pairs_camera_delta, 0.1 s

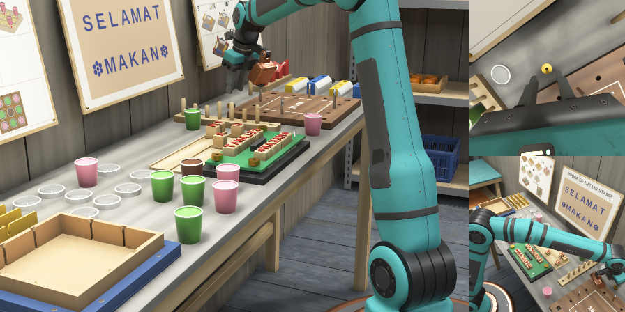R 1 -206 1865, -20 84 50, 70 -24 68, 36. Camera 455, -1 -95 -31

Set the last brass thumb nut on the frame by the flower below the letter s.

position x=-4 y=+18 z=+11
